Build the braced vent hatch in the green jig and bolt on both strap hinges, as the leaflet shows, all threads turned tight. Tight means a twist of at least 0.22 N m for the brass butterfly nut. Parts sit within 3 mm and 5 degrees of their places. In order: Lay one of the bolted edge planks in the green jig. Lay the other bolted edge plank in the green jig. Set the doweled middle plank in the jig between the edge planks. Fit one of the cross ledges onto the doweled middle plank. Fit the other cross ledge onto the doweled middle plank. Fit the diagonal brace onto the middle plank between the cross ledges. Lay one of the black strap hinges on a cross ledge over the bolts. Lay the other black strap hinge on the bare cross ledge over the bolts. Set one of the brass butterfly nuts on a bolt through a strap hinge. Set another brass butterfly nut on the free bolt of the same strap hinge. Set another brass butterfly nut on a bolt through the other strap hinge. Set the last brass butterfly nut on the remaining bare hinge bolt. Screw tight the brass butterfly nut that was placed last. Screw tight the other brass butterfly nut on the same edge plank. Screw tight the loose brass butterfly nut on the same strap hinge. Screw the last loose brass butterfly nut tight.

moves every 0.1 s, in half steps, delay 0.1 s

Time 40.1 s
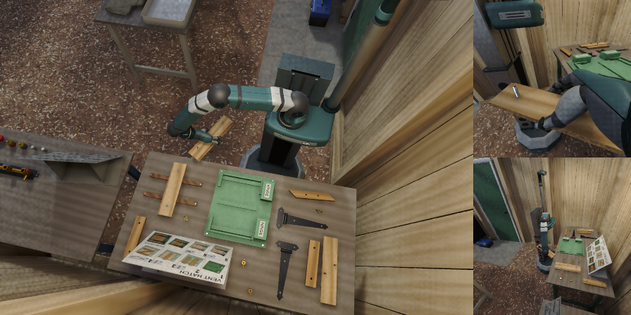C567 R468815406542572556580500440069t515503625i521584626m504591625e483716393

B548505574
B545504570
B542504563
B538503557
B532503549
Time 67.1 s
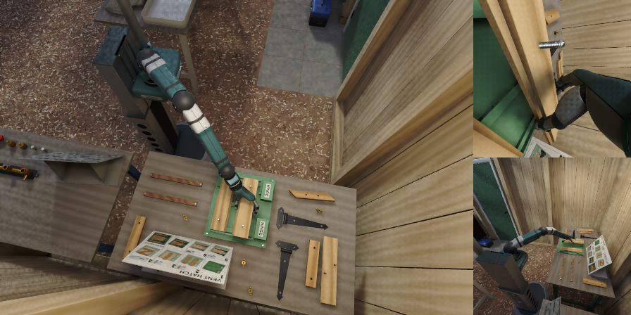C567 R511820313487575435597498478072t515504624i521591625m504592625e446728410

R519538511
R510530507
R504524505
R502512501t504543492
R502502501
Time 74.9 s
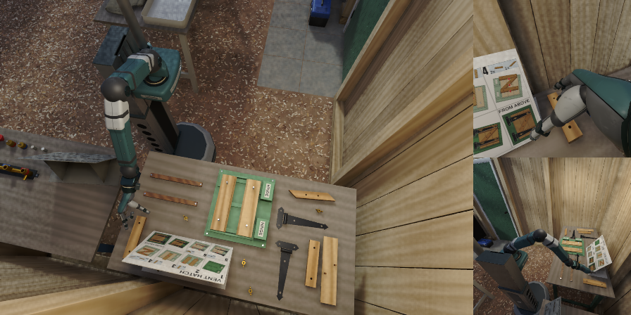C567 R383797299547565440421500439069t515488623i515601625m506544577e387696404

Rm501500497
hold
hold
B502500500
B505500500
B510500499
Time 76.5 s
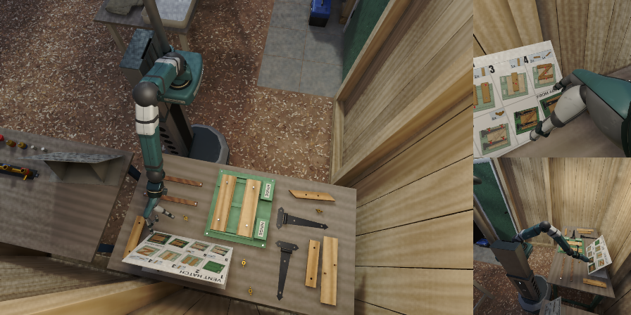C567 R418797291546565439420500440069t515488623i515601625m507544574e422696397

B557500498
B560500497
B563500497
B566500497
B568500497
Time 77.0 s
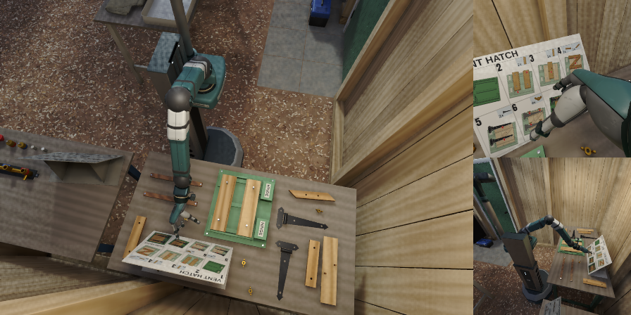C567 R449797285546565439420500440069t515488623i515601625m507544574e455696390

B570500497
B571500497
B572500497
B574500497
B574500497
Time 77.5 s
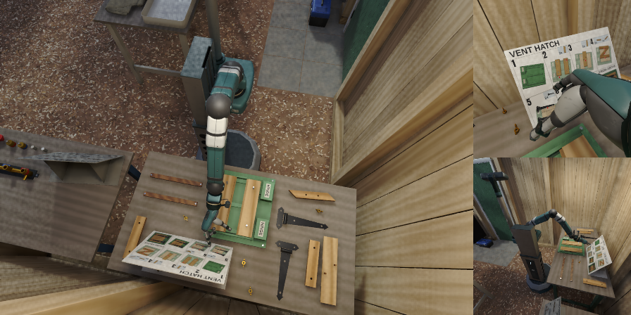C567 R486797276545565438419500441069t515488623i515601625m507544574e492696381

B574500497
B574500497
B574500497
B573499497
B572499497
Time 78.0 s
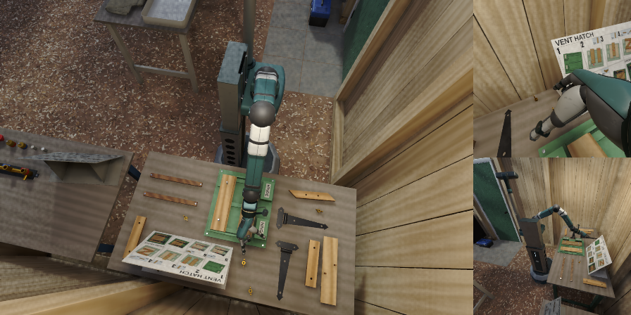C567 R523797267544565438418500442069t515488623i515601625m507544574e531696372

B570500499
B568500499
B567500498
B565500497
B561500498
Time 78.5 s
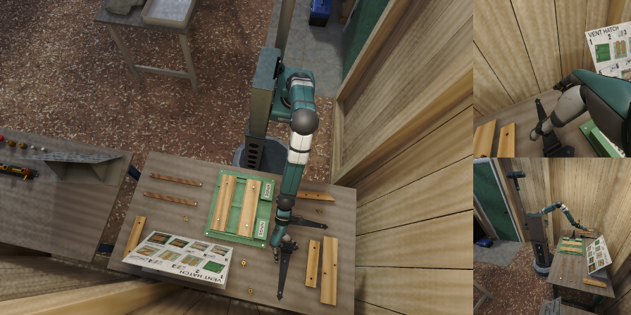C567 R558797259544565437418500443069t515488623i515601625m507544574e567696364

B558500497
B555500497
B552500498
B548500498
B545500498
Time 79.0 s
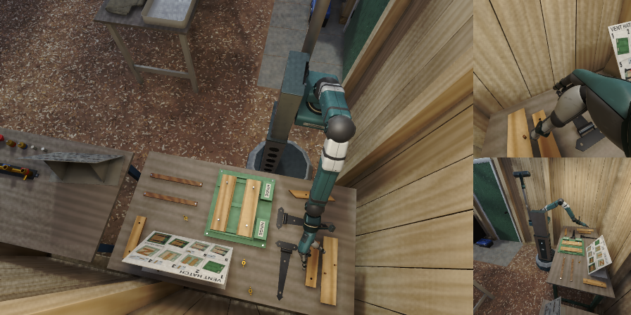C567 R586797252543565437418500443069t515488623i515601625m507544574e595696357

B540500498
B536500499
B532500499
B527500499
B522500499
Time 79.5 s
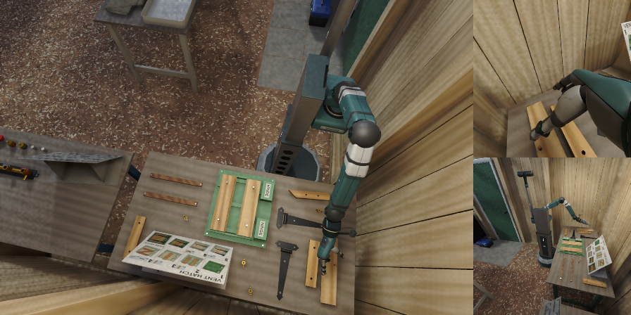C567 R603797247543565437417500444069t515488623i515601625m507544574e613696352

B517500499
B512500500
B507500500
hold
hold
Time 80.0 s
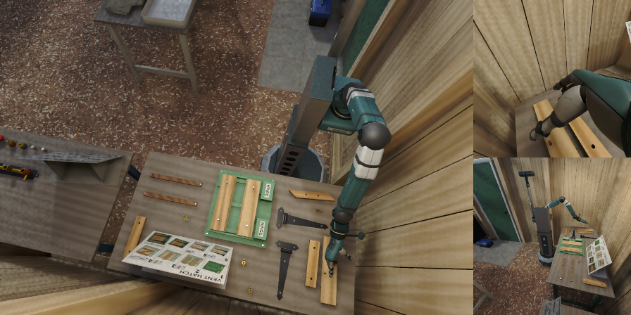C567 R608797246543565437417500444069t515488623i515601625m507544574e619696350

hold
hold
hold
hold
hold
hold
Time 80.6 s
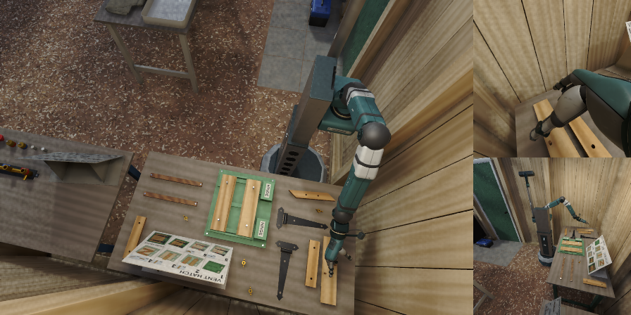C567 R608797246543565437417500444069t515488623i515601625m507544574e619696350

hold
hold
hold
hold
hold
hold
R497500500
hold
R500500500
hold
hold
hold
hold
hold
R502500501
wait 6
R501516498t500509501i500496500
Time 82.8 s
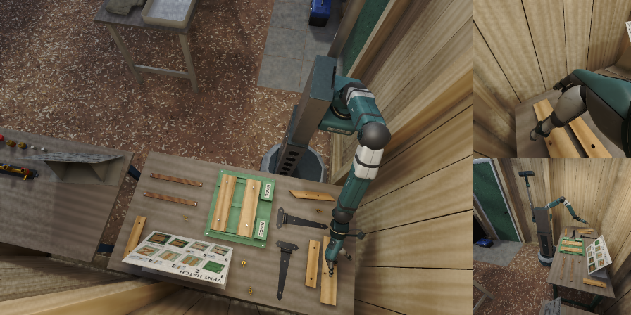C567 R608797246543565437417500444069t515488623i515601625m507544574e619696350

R502534497498500499500i500496500
R502554494i500498500
R502566494498500499500
R502570494497500498500i500504498
R502566497i500504498
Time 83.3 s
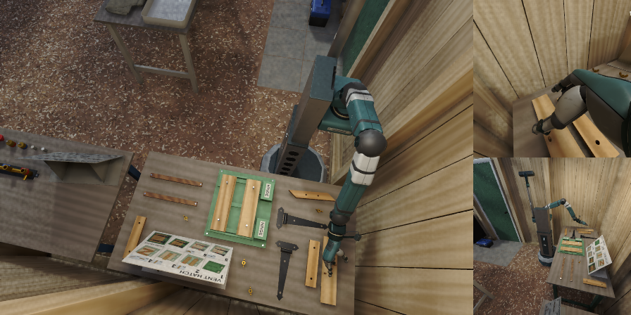C567 R609809244543564436417500444056t515497624i515593627m507544574e618708345

R501558498498500499500t500504501i500505499
R500546497t500510501i500499500m500500497
R498534499t500499500i500503498m499500500
R499526502
R499514502m500500501
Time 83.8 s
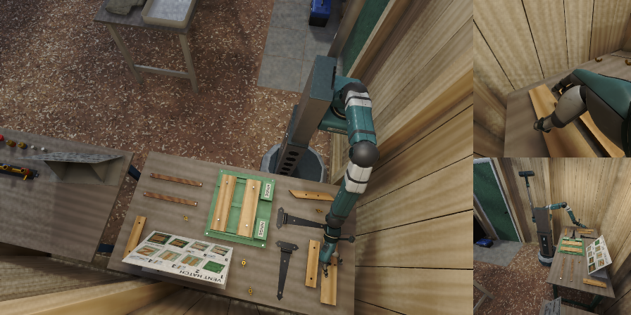C567 R610823244544563435417500444053t515501625i515594626m506544573e618718342

R500504500t500498500
hold
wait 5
R497498500
hold
R500500500
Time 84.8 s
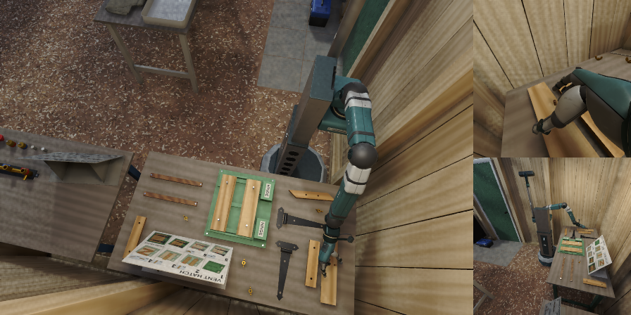C567 R609824244543563435417500444058t515497625i515597625m506544574e618719342

hold
R500502500
R499512502
R499524502
R500528500
R500530500
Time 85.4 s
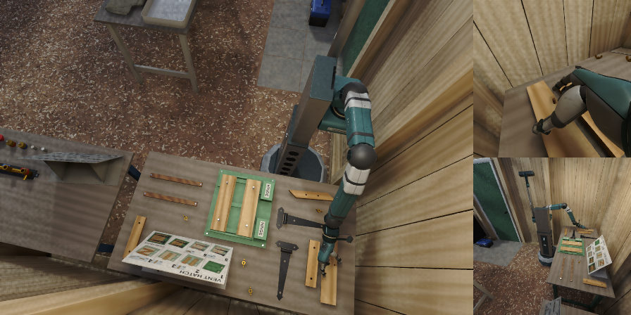C567 R609826244543563435417500444058t515497625i515597625m506544574e617721341

R500526500
R499522502
hold
hold
Rt500504500i500494500
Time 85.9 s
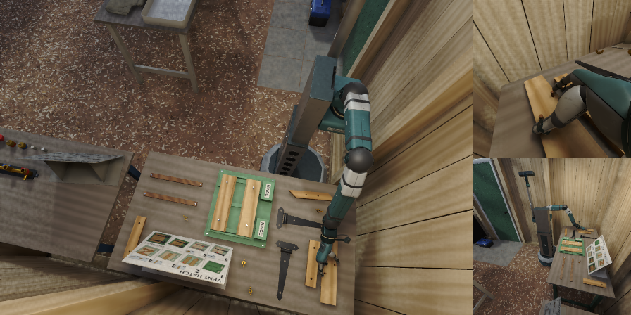C567 R609832244543563435417500444058t515497625i515597625m506544574e617727341

hold
Rt500504500i500494500
Rt500504500i500494500
Rt500504500i500494500
Rt500504500i500499500
Rt500501500i500497500
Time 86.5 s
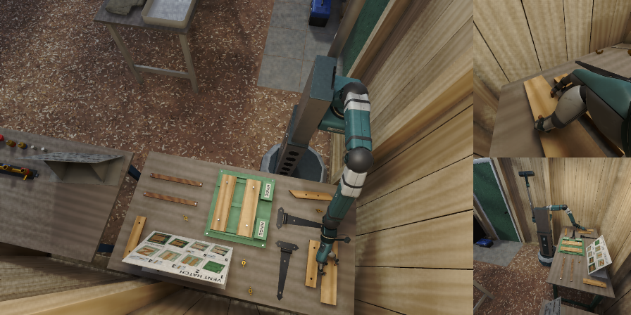C567 R609832244543563435417500445046t515504624i515587625m506544573e617727341

Rt500505500i500493500m500500499
Rt500510500i500487500m500500497
Rt500512500i500487500
Rt500513500i501486500m500500497
Rm500500497
R500502500m500500497
Rt501514500m500500497
hold
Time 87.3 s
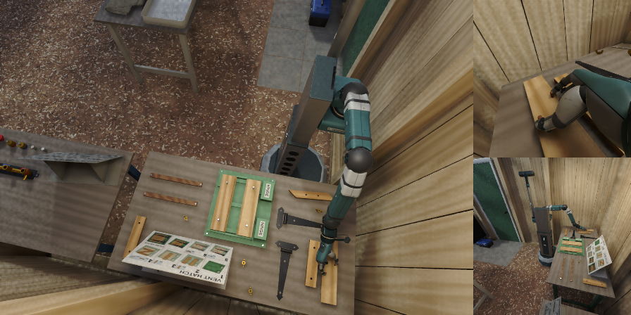C567 R609832244543563435417500445046t515504624i515585625m506544568e617727341

R500500500m500500497
R500496500
R502488501m500500497
R502472501
R499456504
R503440522m500501499
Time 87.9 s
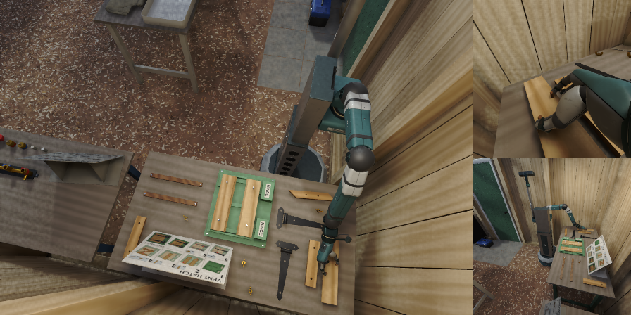C567 R609827244543563435417500445046t515504624i515585626m506544564e617722341

R511430546
R519430576
R522434601
R522440608
R524446605498500499500
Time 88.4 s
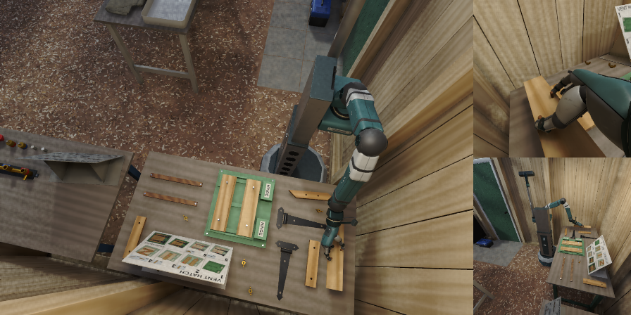C567 R612809266543563435417500445046t515504624i515586626m506545563e619697350

R523454594
R519460581
R516466566
R514474552
R512480538
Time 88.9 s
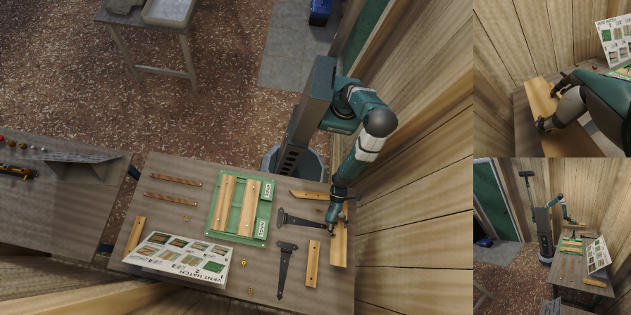C567 R616799287543562434416500445046t515504624i515585626m506545563e620683359

R508486526
R505492514500500500500
hold
hold
R500500500
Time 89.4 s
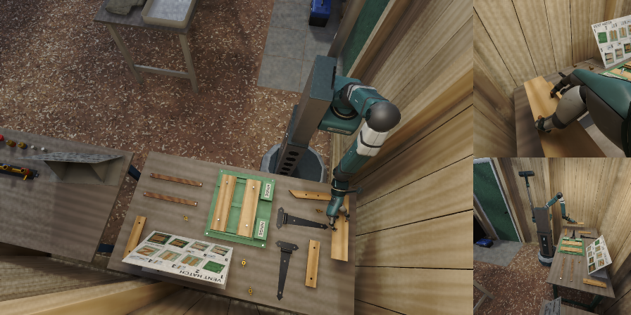C567 R617797290543562434417500445046t515504624i515586626m506545563e621681361

hold
B496500499
B488500499
B479500500
B471500500
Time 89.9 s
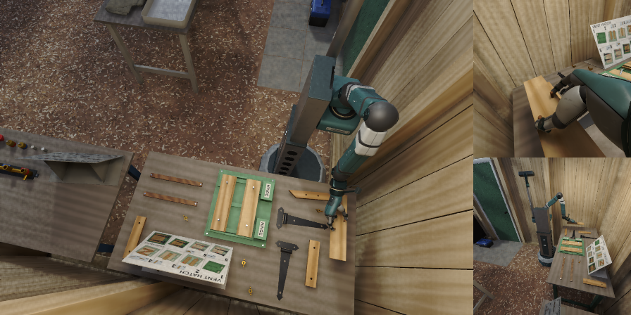C567 R614797291543562434416500445046t515504624i515585626m506545563e618681361

B463500500
B455500499
B449500499
B444500499
B440500500
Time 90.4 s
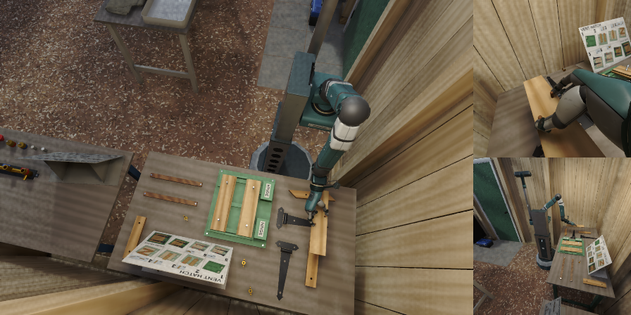C567 R587797298543562434416500445046t515504624i515586626m506545563e591681368

B435500500
B432500499
B431500499
B430500499
B430500499
